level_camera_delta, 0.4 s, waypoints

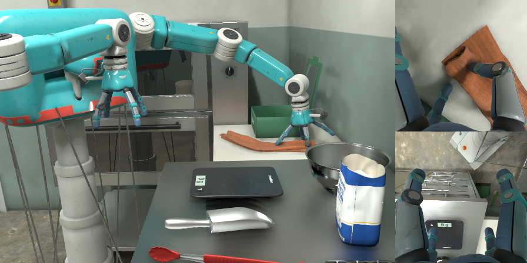R -208 240 930, 0 100 0, 71 0 70, 126, tips 0 -73 123, 72 0 123, 0 72 123, -72 0 123. L 373 446 1268, 18 98 -1, -6 0 -100, 41, tips 0 25 122, 98 0 106, 0 -29 123, -100 0 105. Base. Camera 460, -1 29 96, 100 4 0

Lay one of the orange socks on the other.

R501500500500500500500t500500500i500500500m500500500 L483465500501507502492t500497501i498500502m500505500r504500504 B500500500
